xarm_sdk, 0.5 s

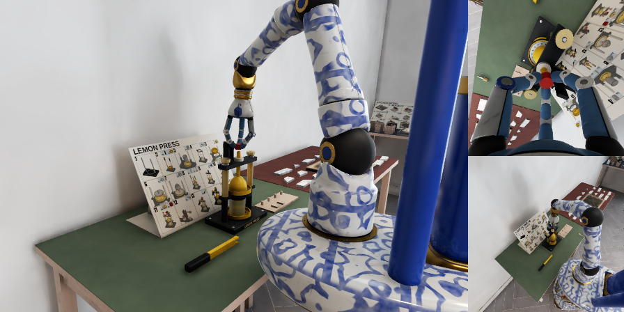R 417 -262 276, 5 4 -100, 96 -26 4, 18, tips 0 -16 146, 15 9 146, -15 8 146. Base. Camera 24 691 493, 38 -89 -24, -92 -40 2
arm.set_servo_cartesian([416.5, -262.1, 275.9, 177.7, -2.8, 75.0])
arm.set_gripper_position(109)
arm.move_thumb(0.0, -16.3, 145.6)
arm.move_index(15.4, 8.7, 145.7)
arm.move_middle(-15.3, 8.4, 146.0)
base.move(0.0, 0.0, 0.0)

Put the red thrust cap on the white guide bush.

arm.set_servo_cartesian([414.5, -262.1, 264.8, 178.0, -1.9, 74.9])
arm.set_gripper_position(21)
arm.move_thumb(0.0, -4.2, 139.6)
arm.move_index(-0.3, 0.5, 136.8)
arm.move_middle(0.0, -0.7, 136.9)
base.move(-0.1, 0.1, 0.0)
